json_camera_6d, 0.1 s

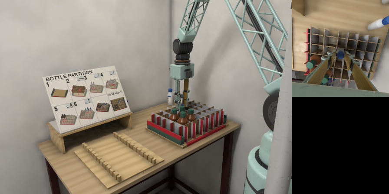R 215 40 1365, 4 95 31, 78 -22 58, 41. Camera 620, -4 -95 -31
{"arm": {"position": [0.215, 0.040, 1.365], "rotation": [-0.622, -0.219, 0.752, 0.782, -0.218, 0.584], "gripper": 0.041}}

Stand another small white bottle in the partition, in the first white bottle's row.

{"arm": {"position": [0.215, 0.027, 1.362], "rotation": [-0.622, -0.221, 0.751, 0.782, -0.219, 0.583], "gripper": 0.041}}
